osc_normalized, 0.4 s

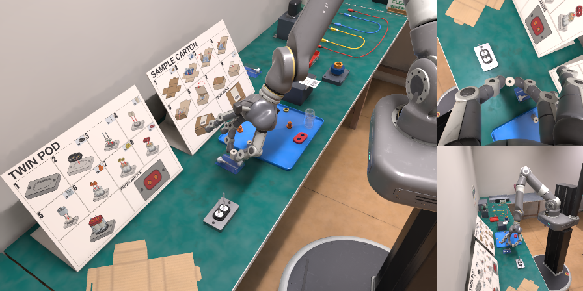R 489 6 141, 39 34 -86, 74 -67 7, 15, tips 0 -21 176, 30 101 174, 0 18 178, -30 99 174. Camera 289 750 880, 23 -69 -68, -95 -31 -1

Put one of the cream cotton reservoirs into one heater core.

[0.021, 0.516, -0.002, 0.015, -0.014, 0.213, 0.99, 0.000, 0.000, 0.000, 0.000, 0.000, 0.000, 0.000, 0.000, 0.000, 0.000, 0.000, 0.000]
